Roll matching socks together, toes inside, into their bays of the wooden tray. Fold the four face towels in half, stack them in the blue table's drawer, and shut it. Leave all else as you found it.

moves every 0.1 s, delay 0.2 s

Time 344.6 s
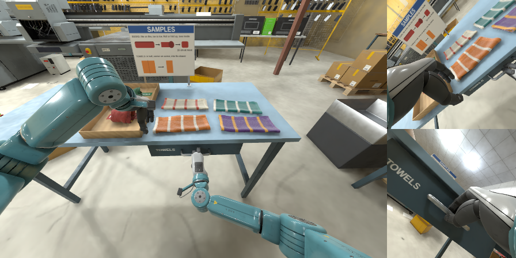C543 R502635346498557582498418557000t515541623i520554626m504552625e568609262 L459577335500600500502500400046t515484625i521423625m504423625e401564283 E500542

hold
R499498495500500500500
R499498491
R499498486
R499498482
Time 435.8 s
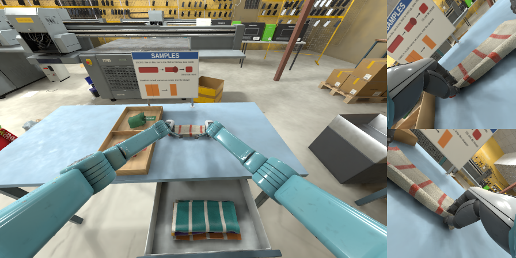C543 R520639388500597526499474597003t516534625i521551626m506552626e555586290 L467638389500597525500525403002t516465625i521448626m505448626e432582291 E500542

R501487495 L500489494500499500500
R502477492 L501479491
R502470489 L502471488
R503469486 L502469485
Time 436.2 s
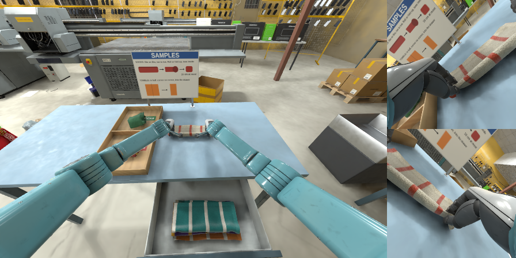C543 R521633386500597525500475597003t516534625i522551626m506552626e560588288 L467634386500597525501525403002t516465625i521448626m505448626e428582289 E500542

R504470485 L503471484
R505472484500499500500 L505472483
R506473482 L506473481500499499500e486494499
R507475480 L507475479
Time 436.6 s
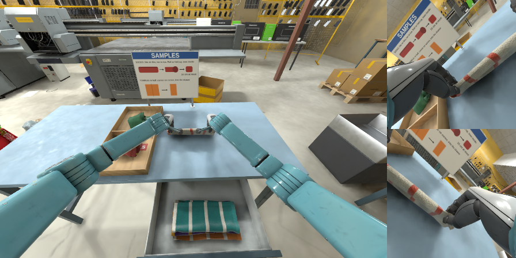C543 R523620380500597526499474597003t516534625i522551626m506552626e568590286 L469621379500597526501526403002t516465625i521448626m505448626e420581288 E500542

R508479477 L508479477
R510487474500499500500e522505491 L511486473500499500500
R512493472 L512493470
R513497471500499500500 L513497469501499501500
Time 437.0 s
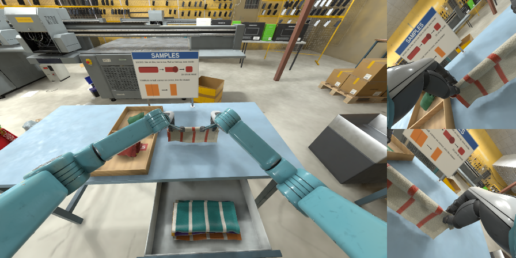C543 R526611370500596526498474596003t516534625i522551626m506552626e576592283 L473612369500597526503526403002t516465625i521448626m505448626e416580287 E500542

R513498471501499500500 L514498469
R513500472502499500500 L513499471501499500500
R512500475 L512500474501499500500
R509500482501499500500 L510500480501499500500e502504498
